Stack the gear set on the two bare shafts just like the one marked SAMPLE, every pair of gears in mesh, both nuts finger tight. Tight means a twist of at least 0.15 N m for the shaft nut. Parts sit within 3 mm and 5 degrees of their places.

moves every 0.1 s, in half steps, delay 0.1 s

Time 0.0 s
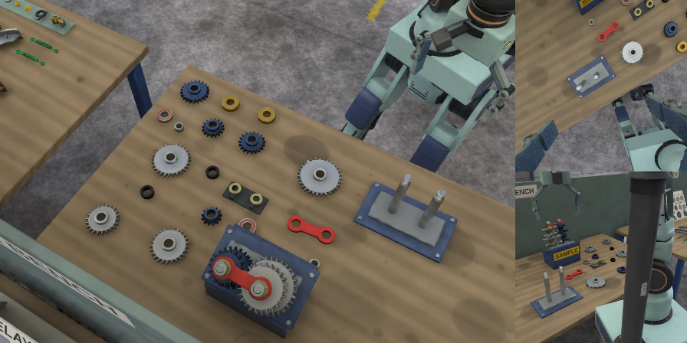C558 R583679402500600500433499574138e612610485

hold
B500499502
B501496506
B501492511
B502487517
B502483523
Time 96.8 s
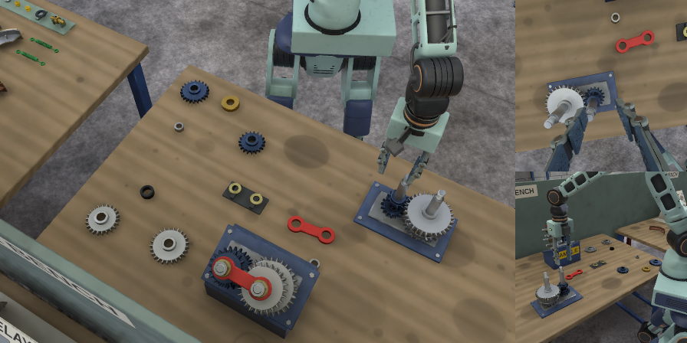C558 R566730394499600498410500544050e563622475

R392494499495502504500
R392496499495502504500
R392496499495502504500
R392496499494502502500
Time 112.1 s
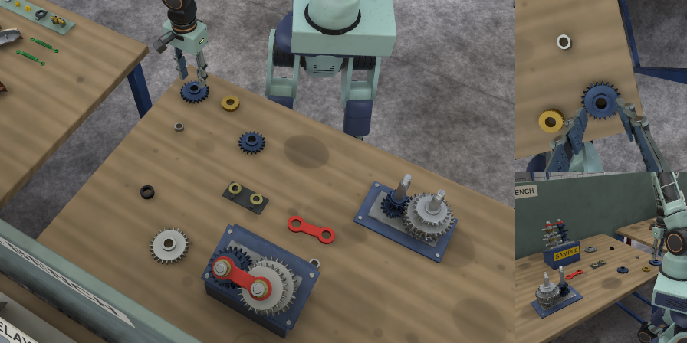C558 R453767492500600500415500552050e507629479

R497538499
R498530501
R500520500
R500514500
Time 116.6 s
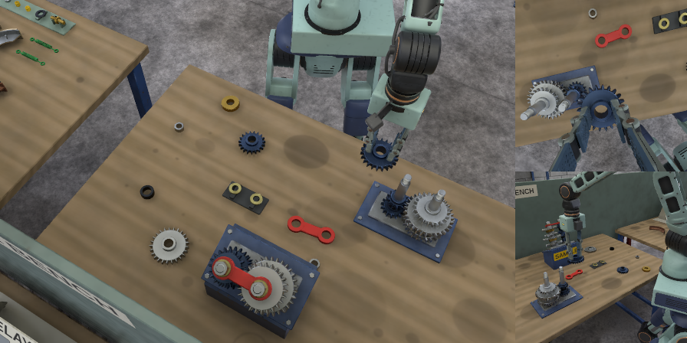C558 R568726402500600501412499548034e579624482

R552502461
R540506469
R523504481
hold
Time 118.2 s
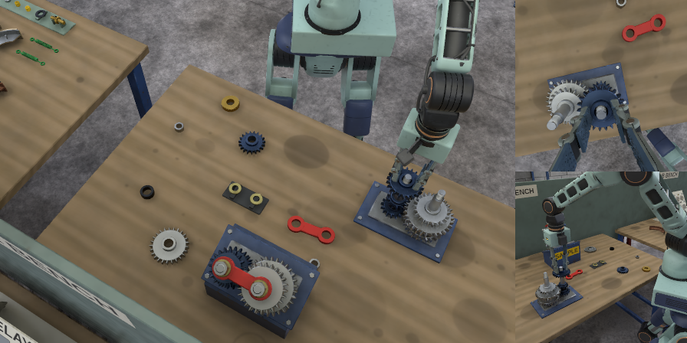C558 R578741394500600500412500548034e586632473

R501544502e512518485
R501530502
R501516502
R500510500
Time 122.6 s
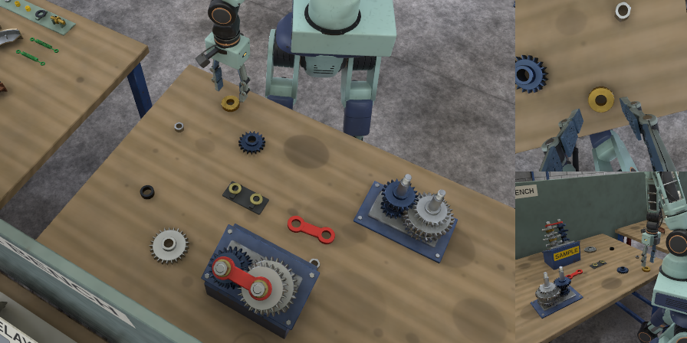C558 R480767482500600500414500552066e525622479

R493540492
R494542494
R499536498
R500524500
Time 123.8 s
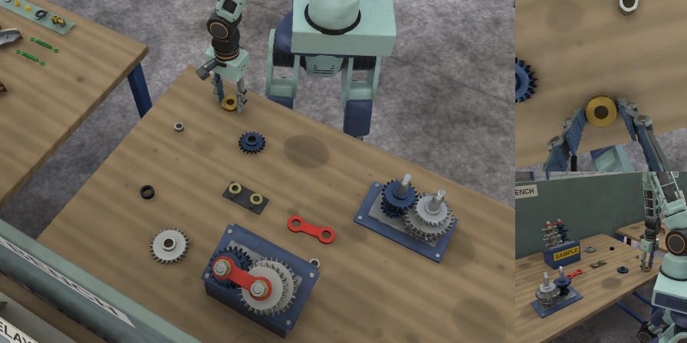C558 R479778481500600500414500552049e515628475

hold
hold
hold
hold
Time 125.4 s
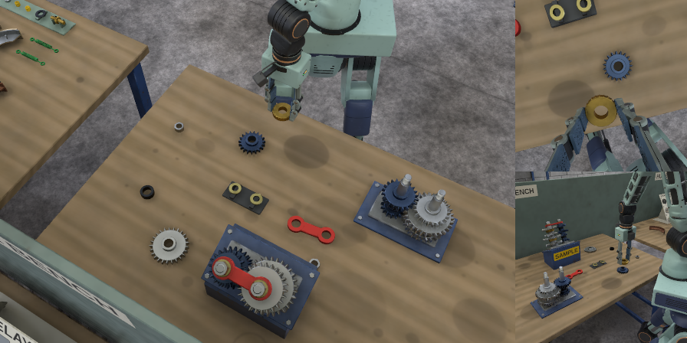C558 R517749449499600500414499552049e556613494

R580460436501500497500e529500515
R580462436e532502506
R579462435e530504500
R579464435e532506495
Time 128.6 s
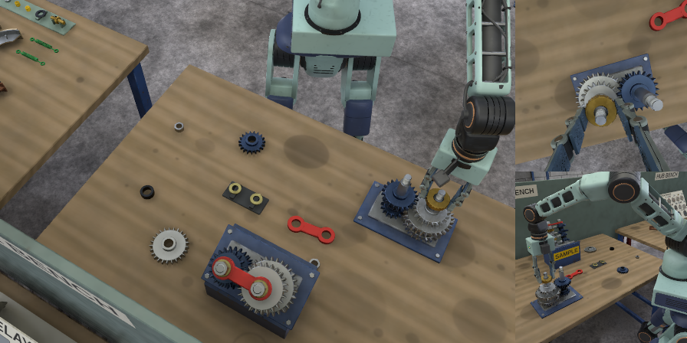C558 R595746384500600500414500552049e595644466

R500530500
R500516500
R500504500
hold
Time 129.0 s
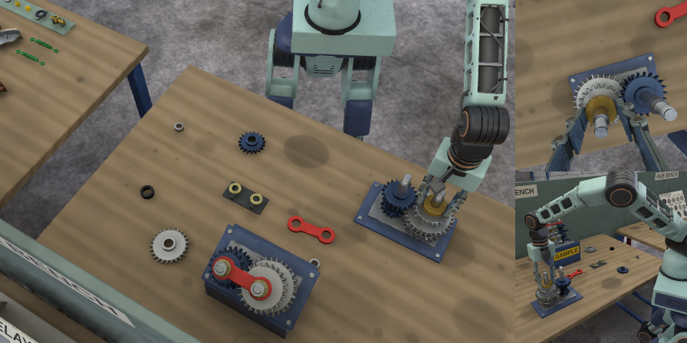C558 R595750384500600500414500552049e597646465

hold
R500502500500500500514
R500494500500500500513
R500468500
R496438499500500500493
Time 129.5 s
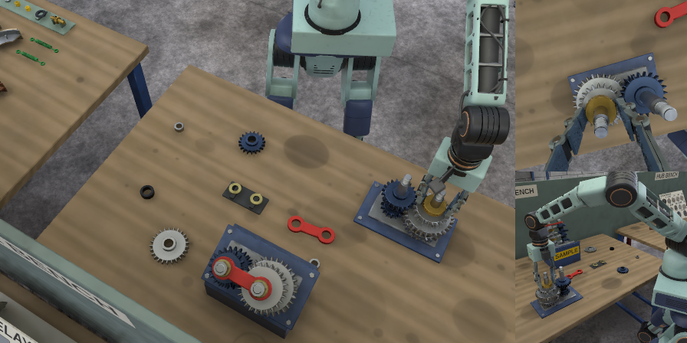C558 R595749384500600500414500552062e596644466

R478420497
R456418494
R427446491
R405478488e466488486
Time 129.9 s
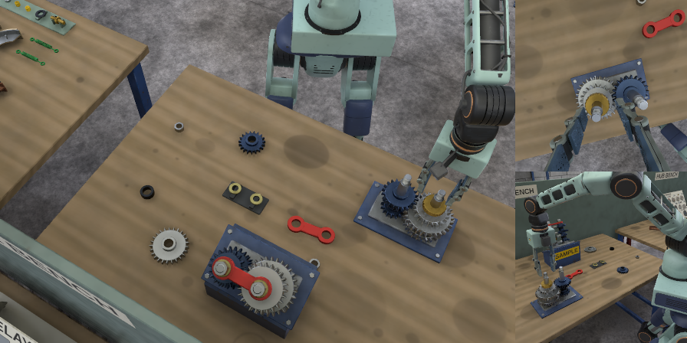C558 R588732383500600499414500552051e589638468

R395496485e466494480
R392500487e461496478
R392504493e459496480
R390510500e460496482
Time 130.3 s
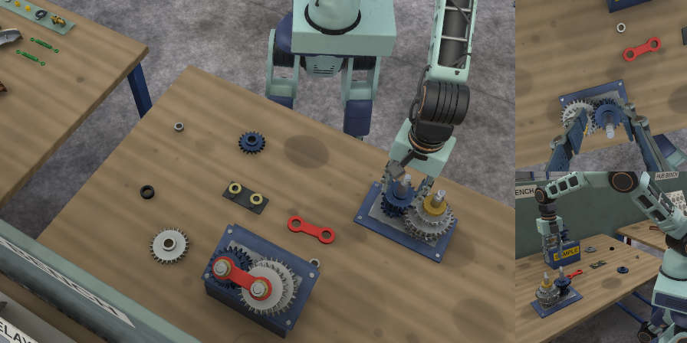C558 R568731381500600500414500552051e583637464

R392514506e461496484
R393514509e461496484
R393518516e461498484
R396520517e461500484
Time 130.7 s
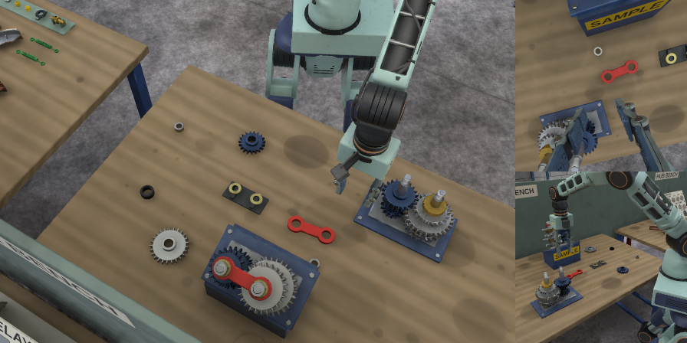C558 R541734383500600500414500552051e572636459

R398522518e459502485
R399522520e456504483
R396524523e456506483
R398524525e454508484
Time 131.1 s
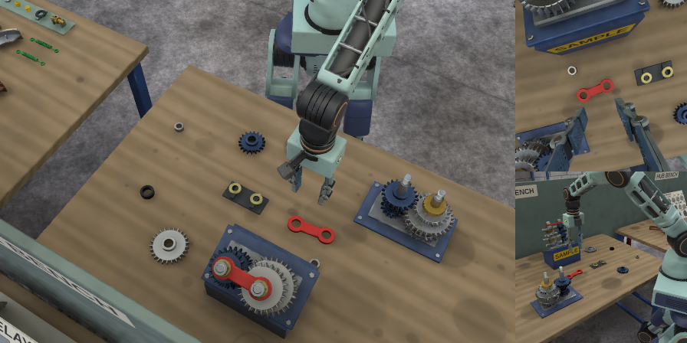C558 R521738386500600500414500552051e564637456

R399524526498500501500e452510483
R399526526
R400526528
R398526529
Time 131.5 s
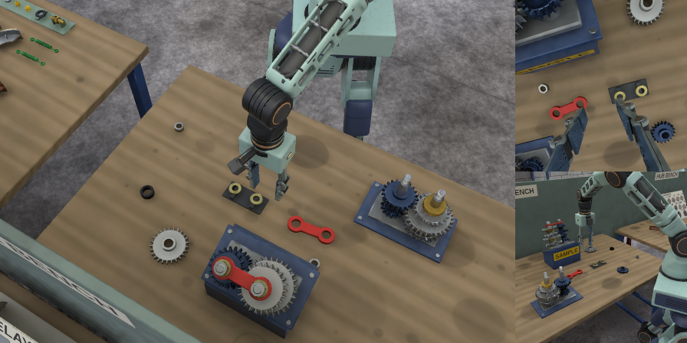C558 R499744392501600500414501552051e553639452

R400528528
R402526528
R399528531e439528483
R398528529e438532486
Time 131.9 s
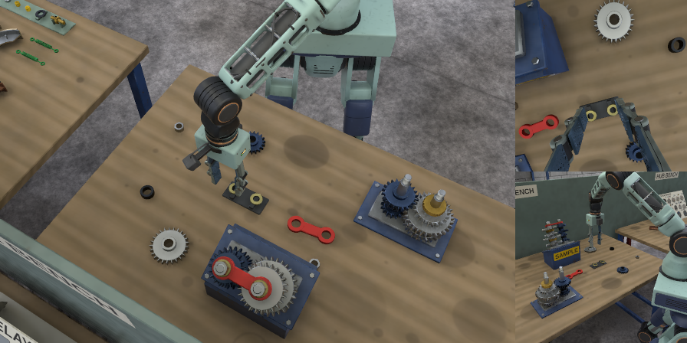C558 R474751400501600500414501551051e536645448

R400528528e435532491
R402526528
R402528528
R404532527
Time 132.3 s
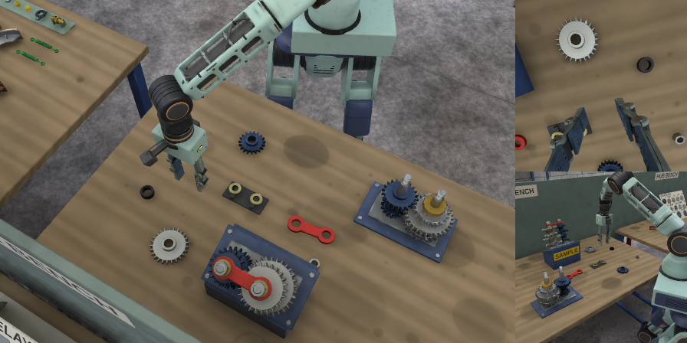C558 R452757406501600500414501551051e520653446

R415534523
R426534517
R441532512
R452530508
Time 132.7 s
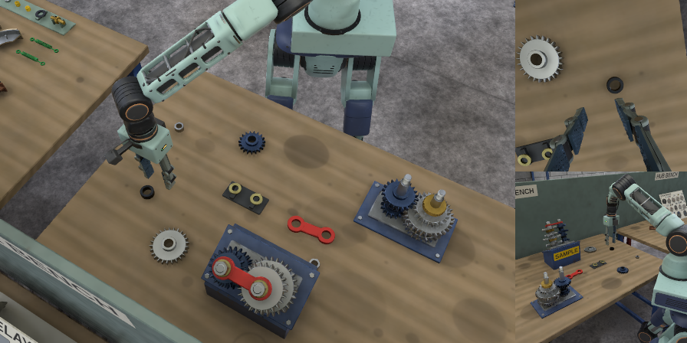C558 R435764411501600500414501551051e506663447

R472518503
hold
hold
hold
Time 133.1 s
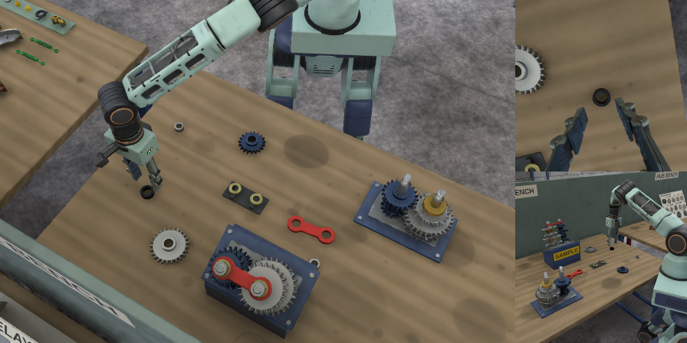C558 R430767412501600500414501551051e503666448

R492520494
R485540488
R489546491e490540491
R497536497e499526492
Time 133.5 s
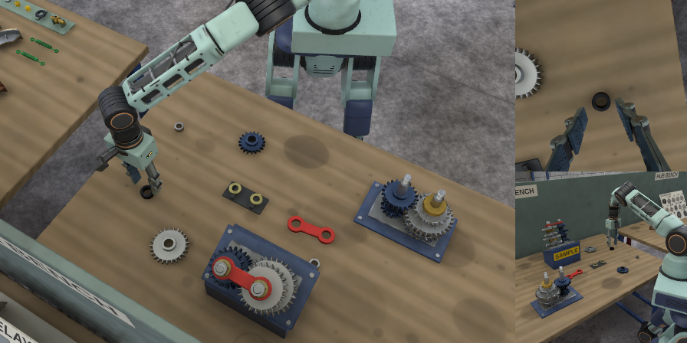C558 R428773410501600500414500552051e501672447

R502524499
R500514500
R500506500
R500502500
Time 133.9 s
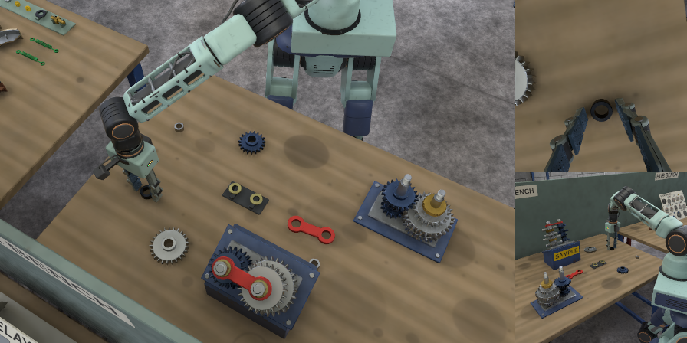C558 R428778410500600500414500551051e500674446

hold
R500500500500500500473
hold
hold
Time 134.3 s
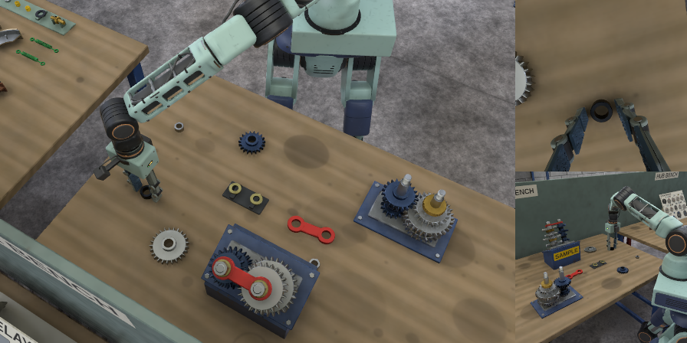C558 R428778410500600500414500552045e501674446

hold
hold
hold
hold
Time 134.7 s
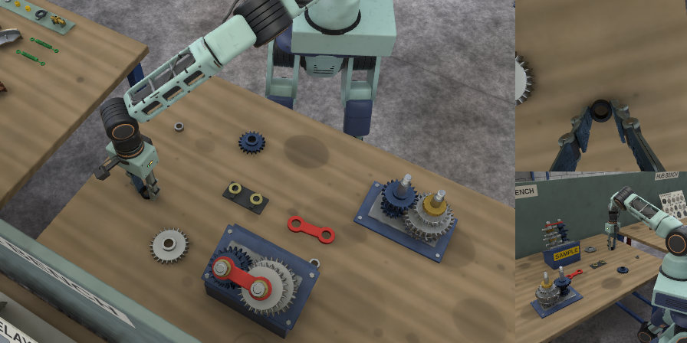C558 R428778410500600500414500552034e501674446

hold
R515478499
R535458496
R565450492
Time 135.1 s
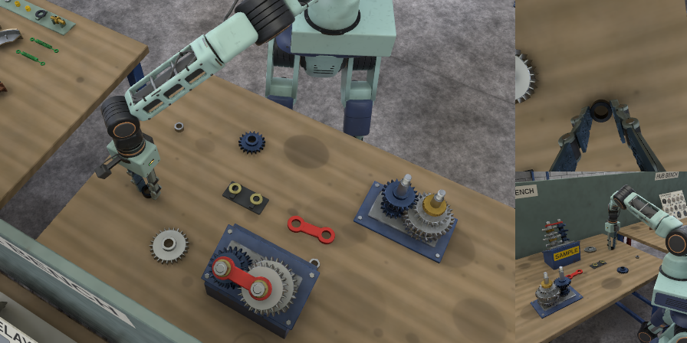C558 R431773410500600499414500552034e504669446

R588458491
R600464489
R602466490
R600466491e581450502
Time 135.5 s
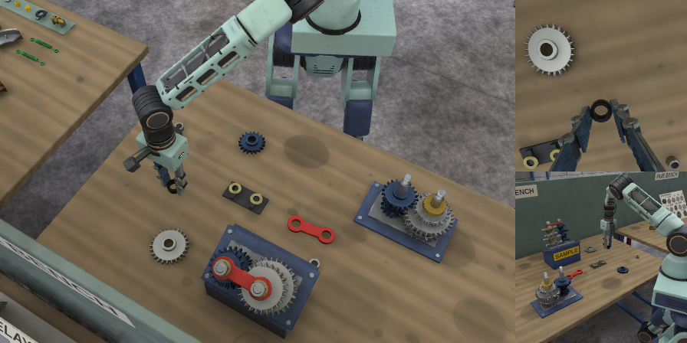C558 R452765407500600499414500552034e521654445

R600466491
R602468490
R598468489
R600468489
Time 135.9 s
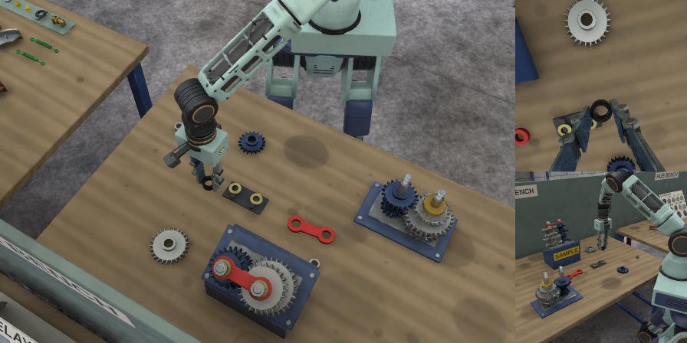C558 R474758405500600499414500552034e538644448

R599468491
R602468490e571470526
R600468489
R600468489
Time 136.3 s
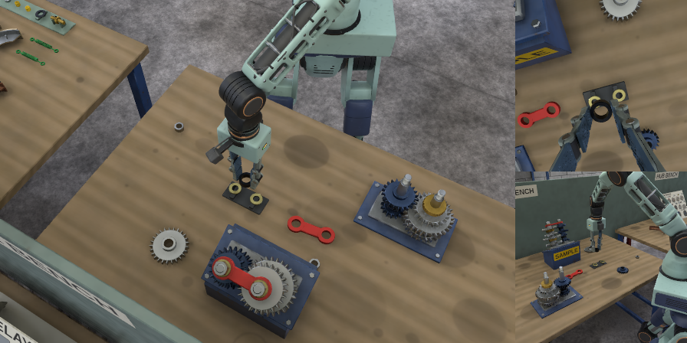C558 R493752403500600499414500552034e549638453

R599466491
R599468491
R600468491502500499500
R600468489e551486531
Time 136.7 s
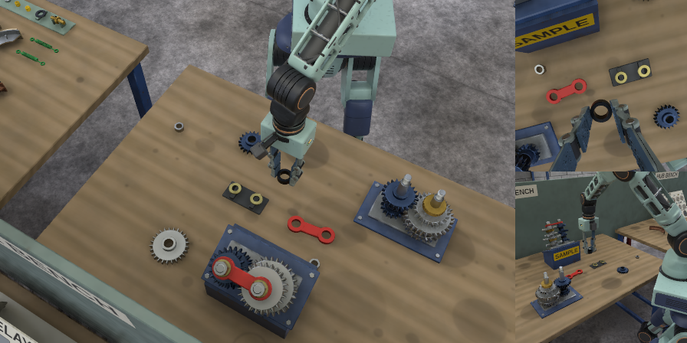C558 R515744401500600499414500552034e561632461

R602468488e549488532
R602468488e541488532
R599468491e536490532
R600466491e536492530
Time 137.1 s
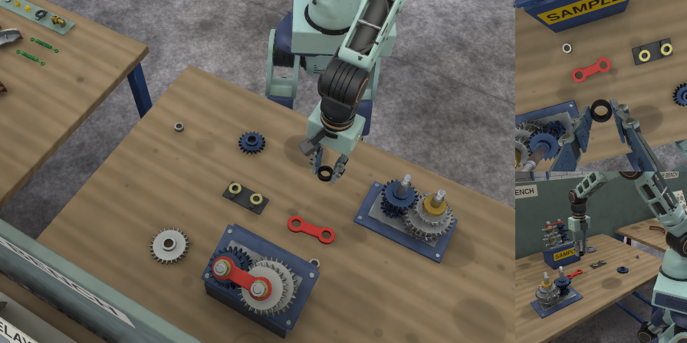C558 R537737398499600500414499552034e571629468

R600468491e533496527
R600470491e531500523
R600474489e532502519
R590486490e529506509
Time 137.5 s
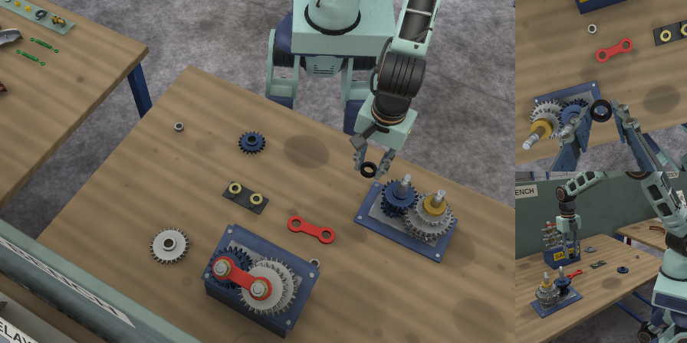C558 R562730396499600500414499552034e581628476

R581498491e527510505
R568504494e524512502
R554508496
R531506498
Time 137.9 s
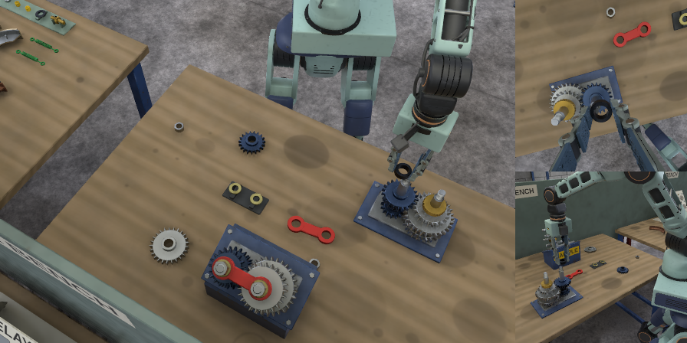C558 R577730394499600500414500552034e587630477

hold
hold
hold
R500512500
